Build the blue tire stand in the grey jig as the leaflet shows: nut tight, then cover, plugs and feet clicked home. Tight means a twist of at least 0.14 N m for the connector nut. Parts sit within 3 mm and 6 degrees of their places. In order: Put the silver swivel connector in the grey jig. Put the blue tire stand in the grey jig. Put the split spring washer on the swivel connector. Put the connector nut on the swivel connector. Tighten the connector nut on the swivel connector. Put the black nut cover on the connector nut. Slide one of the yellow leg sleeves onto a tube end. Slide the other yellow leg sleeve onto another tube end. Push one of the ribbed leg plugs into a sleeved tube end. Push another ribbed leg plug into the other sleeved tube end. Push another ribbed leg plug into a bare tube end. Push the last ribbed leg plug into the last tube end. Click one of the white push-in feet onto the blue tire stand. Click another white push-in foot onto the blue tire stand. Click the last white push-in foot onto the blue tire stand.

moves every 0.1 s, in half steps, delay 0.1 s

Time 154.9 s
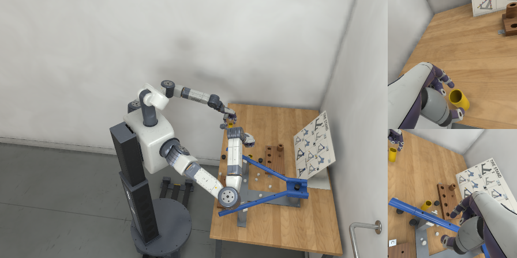C543 R559830557500600500572500569023t515520624i515573625m507543574r490540566l479539559e531815464 L553884663509597476406500465028t515483624i515424625m506456575r490460566l479461560e447824687

hold
Lt500495500i500504500
hold
Lt500495500i500504500
Lt500496500i500504500
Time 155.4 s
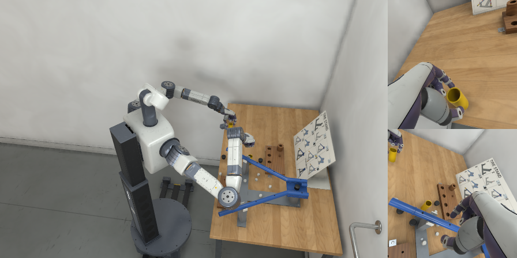C543 R559830557500600500572500569023t515520624i515573625m507543574r490540566l479539559e531815464 L553885663509597476406500465022t515479624i516427625m506456575r490460566l479461560e447824687

Lt500496500i500504500
Lt500496500i500504500
Lt499496500i499504500
Lt499500500i499500500
Lt500496499i500504499m500500499r500500499l500500499
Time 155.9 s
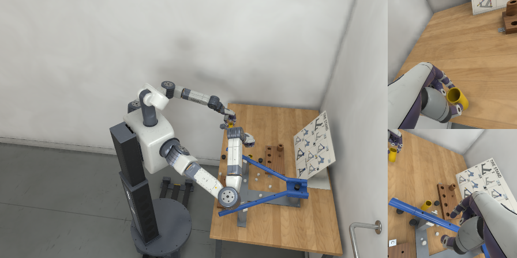C543 R559830557500600500572500569023t515520624i515573625m507543574r490540566l479539559e531815464 L553884663509597476406500465016t515475625i515431626m506456575r490460566l479461560e447824688

Lt501491498i501509498m500500497r500500497l500500497
Lt501489497i501511497
Lm500500497r500500497l501500497
Lt501488497i502511497m500500497r500500497
Lm500500497r500500497l501499498
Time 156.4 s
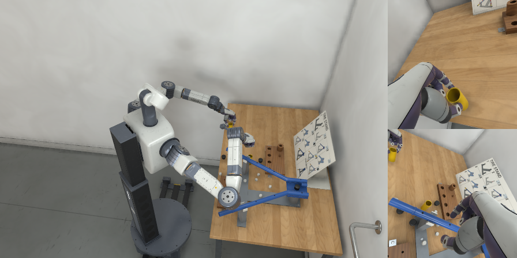C543 R559830557500600500572500569023t515520624i515573625m507543574r490540566l479539559e531815464 L553885663509597476406500465014t515474624i515433625m506456571r490460563l479461556e447824688

Lm500500497r500500497l500500498
Lm500500497r500499497l500500498
L498488499498502499500
L495468497492502494500m500500497r500499498l500499498
L484452486486504487500
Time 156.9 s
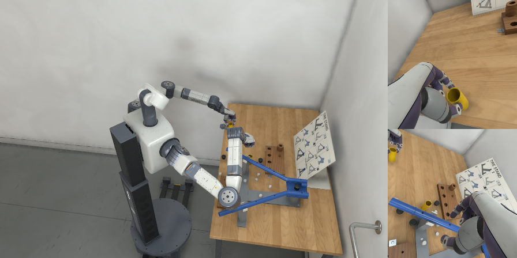C543 R560830557500600500572500569023t515520624i515573625m507543574r490540566l479539559e531815464 L553882663510596474406500466014t515473624i516433625m506456566r490460558l479460553e445824688

L469454463478506481500
L458466445473508476500m500499498r500499499l500499499e437514526
L458476439469508471500
L461482442469508469500
L464486446471506469500r500499499
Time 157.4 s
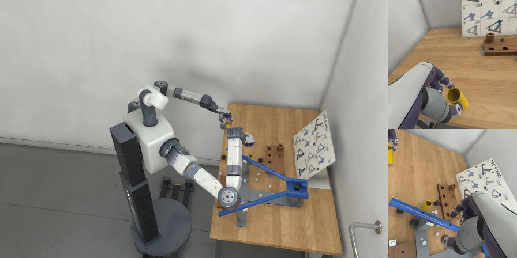C543 R559830557500600500572500569023t515520624i515573625m507543574r490540566l479539559e531815464 L545873650527584453406513470014t515473624i516433625m506455563r490459557l478459551e431828693

L467486449473506468500
L470486450472504466500
L472484452472502466500
L472486450472502466500
L472488452472502466500
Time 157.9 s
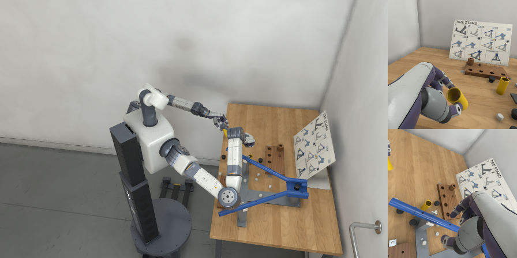C543 R559830557500600500572500569023t515520624i515573625m507543574r490540566l479539559e531815464 L539869637546561436411532468014t515473624i516433625m506455563r490458556l478459551e418844691

L472490452472500466500
L472492452472498466500
L472494452474496466500
L472496450474496466500
L471498448472496466500
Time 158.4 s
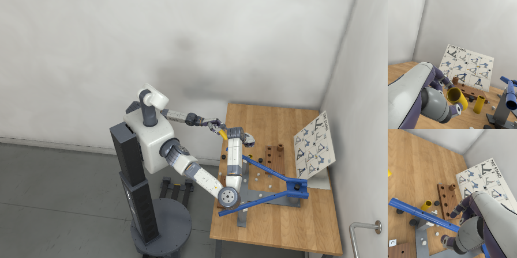C543 R559830557500600500572500569023t515520624i515573625m507543574r490540566l479539559e531815464 L532865625560531426423548458014t515473624i516433625m506455563r490458556l478459551e407867676

L468500445472494466500
L467504443471494469500
L468508436471492469500
L470512429471492469500
L482514428472492473500
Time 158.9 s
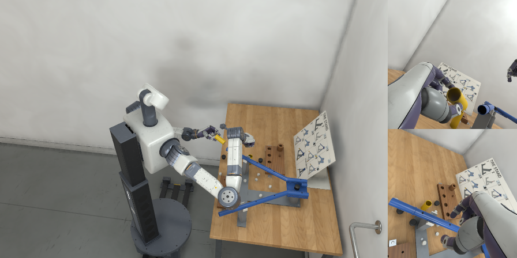C543 R559830557500600500572500569023t515520624i515573625m507543574r490540566l479539559e531815464 L525865610568496427440554441014t515473624i516433625m506455563r490458556l478459551e400883652

L502514433475494476500
L513510449481496484500
L509506473492498492500
hold
L500500500
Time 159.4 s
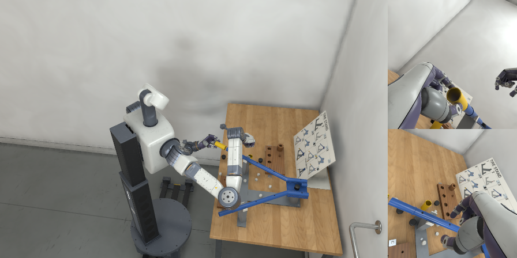C543 R559830557500600500572500569023t515520624i515573625m507543574r490540566l479539559e531815464 L526866600569478431449553433014t515473624i516433625m506455563r490458556l478459551e404889639

hold
hold
L510502493497502497500
L519502486494504493500
L522502483
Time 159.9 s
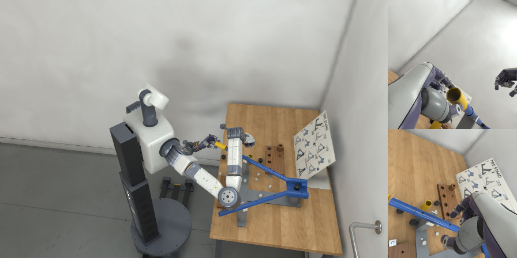C543 R559830557500600500572500569023t515520624i515573625m507543574r490540566l479539559e531815464 L527867599567476430449553432014t515473624i516433625m506455563r490458556l478459551e407889639

L517500487
L510500493500502500500
hold
L500500500
hold
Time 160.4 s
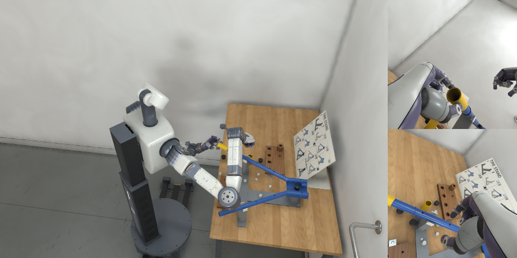C543 R559830557500600500572500569023t515520624i515573625m507543574r490540566l479539559e531815464 L530867598566474429448553433014t515473624i516433625m506455563r490458556l478459551e410889638

hold
L515500487
L532500474
L544500465t502488498r499499500
L546500464
L544500465
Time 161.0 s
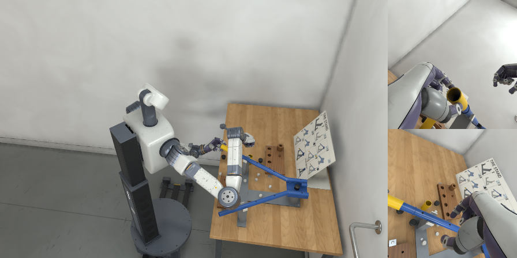C543 R559830557500600500572500569023t515520624i515573625m507543574r490540566l479539559e531815464 L537867592566474429448553433014t516473625i516433625m506455563r490457556l478459551e417889634

L539498468
L525498478
L510500491
hold
hold
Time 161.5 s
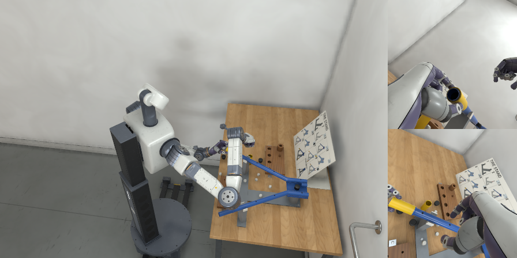C543 R559830557500600500572500569023t515520624i515573625m507543574r490540566l479539559e531815464 L542867588566474429448553433014t516473625i516432625m506455563r490457556l478459551e423889630

L502500499t500494499i500506499
Lt501500500i500501500
Lt500502500i500498500
Lt500504500i501496500
Lt499508500i500492500m500501503r500501502l500501501
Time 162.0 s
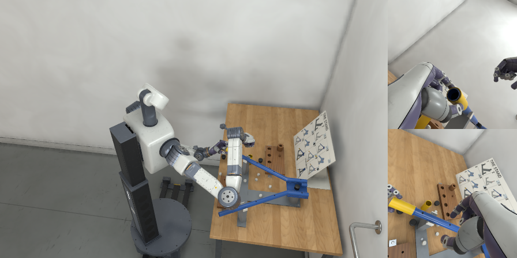C543 R559830557500600500572500569023t515520624i515573625m507543574r490540566l479539559e531815464 L542867588566475429448553433018t516476625i515430625m506455563r490457556l478459551e423889630

Li500494500m500500506r500502504l500501504
Lt500504500i500498500m500500506r500501503l500501503
Lm500500506r500501506l501501505
Lm500501505
Lm500501504r500501505l501501504
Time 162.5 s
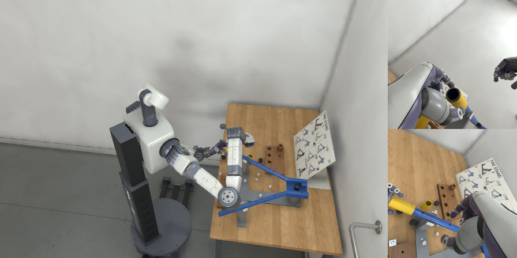C543 R559830557500600500572500569023t515520624i515573625m507543574r490540566l479539559e531815464 L543867588566475429448553433026t515482625i516425625m506456572r490459563l478461557e423889630

Lr500500502
Lr500500501
Lr500500501
R502502501t500497500i500503500 L497500503
R512514513501496502500 L483496515
R524530527501490504500 L465492532501500502500i499500500
R539546543502482508500 L448484554507498509500
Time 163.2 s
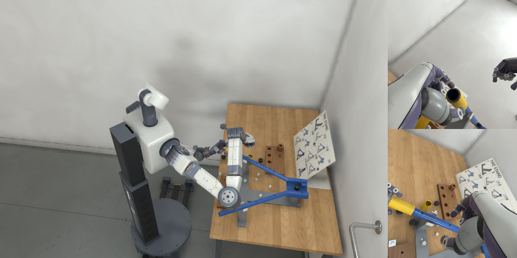C543 R561831558499600500571500571027t515518624i515576625m507543574r490540566l479539559e533817466 L541866589566475429448553433026t515482625i516425625m506457574r490460566l479461559e420889632

R550556553503474510500 L440476568513496517500
R554562560505468511500 L435468580519496524500
R552562560507466510500 L436464584523496529500
R550564559507466510500 L438462584525496530500
R543566557507466510500 L443464578527496532500
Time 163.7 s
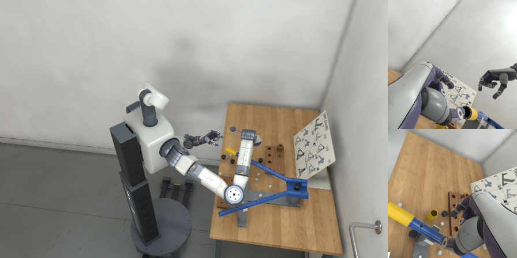C543 R572845572490599503552503585027t515518624i515576625m507543574r490540566l479539559e540830480 L526860607571497430441552438026t515482625i515425625m506457574r490460566l479461559e398886645

R536574554507466510500 L448466575527496532500
R530582550508466512500 L451466572526496532500
R523590546508468512500 L453468569526496532500
R515592537508472512500 L454468567525496530500e466448574
R505582526507478509500 L456470564525496530500e471438583
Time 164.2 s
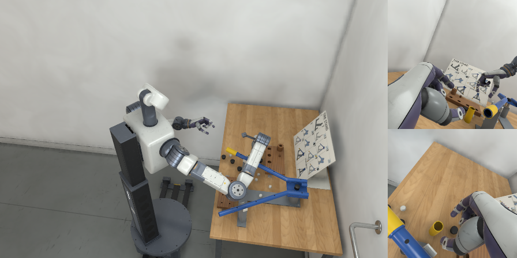C543 R579864584478598504526502597027t515518624i515576625m507543574r490540566l479539559e542842494 L513853625569531435429547447026t515482625i515425625m506457574r490460566l479461559e386877659

R502564514504486505500 L457470562526496532500e476428586
R500536506502492501500 L457470562526496532500e480418584
R499514502 L456470560526496532500e481410582
L458472559526496532500e482404578
L458472559526496532500
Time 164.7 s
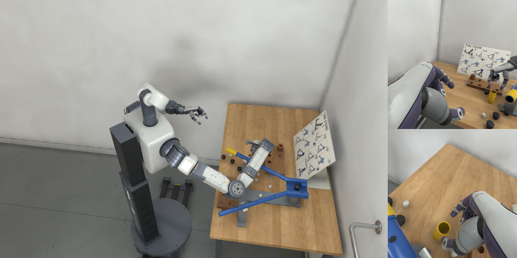C543 R579875587475597504516500599027t515518624i515576625m507543574r490540566l479539559e542845497 L502847640559561447420537453026t515482625i515425625m506457574r490460566l479461559e380857679

L459472561527496532500
L458472559526496532500
L457472562525496530500
L456472564526496532500
L456472564526496532500
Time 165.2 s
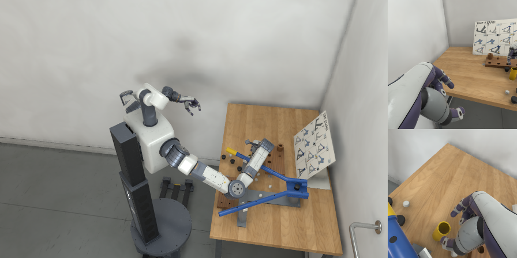C543 R579875587475597504517500599027t515518624i515576625m507543574r490540566l479539559e542845497 L491842656541584465413524457026t515482625i515425625m506457574r490460566l479461559e376834690

L454472565526496532500
L453472569526496532500
L450470574527496532500
L445468580526496532500
L443470580525496530500
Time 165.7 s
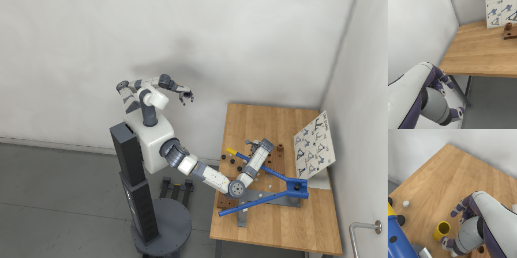C543 R579875587475597504517500599027t515518624i515576625m507543574r490540566l479539559e542845497 L478835673517598486410510457026t515482625i515425625m506457574r490460566l479461559e374822693

L447472573522496527500
L458478559516496520500
L475486536510498512500
L490496515504500505500
hold
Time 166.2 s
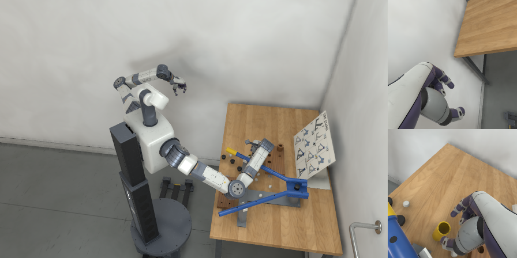C543 R579875587475597504517500599027t515518624i515576625m507543574r490540566l479539559e542845497 L467830688500600500411500455026t515482625i515425625m506457574r490460566l479461559e372817693

L502500499
hold
hold
R499514502
R497528503
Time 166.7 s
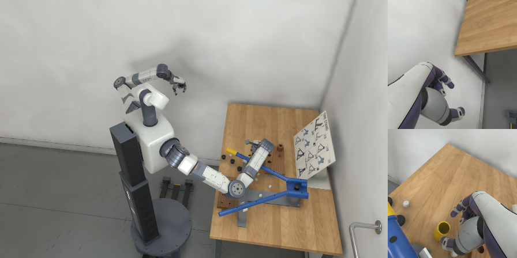C543 R579875587475597504517500599027t515518624i515576625m507543574r490540566l479539559e542845497 L467830688500600500411500455026t515482625i515425625m506457574r490460566l479461559e372817693

R497536503
R497532503
R497532503
R496528501
R498518501
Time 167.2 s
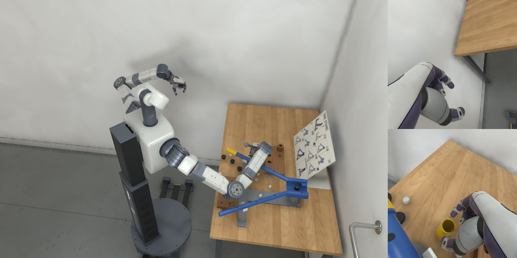C543 R579883588475597504516500599027t515518624i515576625m507543574r490540566l479539559e540848497 L467830688500600500411500455026t515482625i515425625m506457574r490460566l479461559e372817693

hold
hold
Rt500506500i500495500
hold
Rt500505500i500495500
